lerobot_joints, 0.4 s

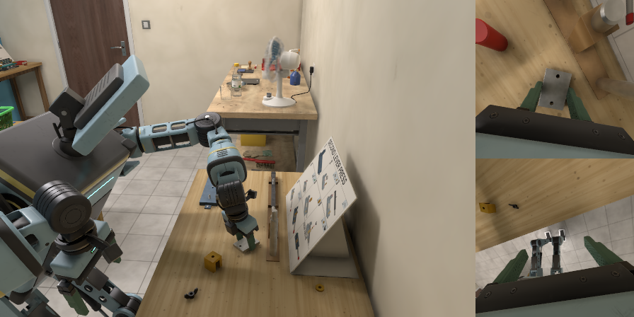R joints 150 70 -88 129 -60 95 -117, 365 -267 212, 0 19 -98, 0 -98 -19, 110. L joints 133 26 -111 94 -95 82 -56, 565 159 18, 15 22 -96, 82 -57 -1, 48. Torso joints 325. Base. Camera 770 -704 732, -23 87 -43, 97 25 -1
{"right_j1.pos": 150.2, "right_j2.pos": 69.8, "right_j3.pos": -88.4, "right_j4.pos": 128.6, "right_j5.pos": -59.6, "right_j6.pos": 95.2, "right_j7.pos": -116.7, "right_grip.pos": 100, "left_j1.pos": 133.1, "left_j2.pos": 25.5, "left_j3.pos": -111.1, "left_j4.pos": 94.5, "left_j5.pos": -94.6, "left_j6.pos": 81.8, "left_j7.pos": -55.7, "left_grip.pos": 43, "t1.pos": 324.6, "forward.pos": 0.0, "left.pos": 0.0, "turn_left.pos": 0.0}

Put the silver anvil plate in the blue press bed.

{"right_j1.pos": 150.1, "right_j2.pos": 69.9, "right_j3.pos": -88.5, "right_j4.pos": 128.6, "right_j5.pos": -59.7, "right_j6.pos": 95.2, "right_j7.pos": -116.8, "right_grip.pos": 100, "left_j1.pos": 138.9, "left_j2.pos": 28.6, "left_j3.pos": -109.2, "left_j4.pos": 105.8, "left_j5.pos": -89.0, "left_j6.pos": 87.2, "left_j7.pos": -40.3, "left_grip.pos": 34, "t1.pos": 325.1, "forward.pos": 0.0, "left.pos": 0.0, "turn_left.pos": 0.0}
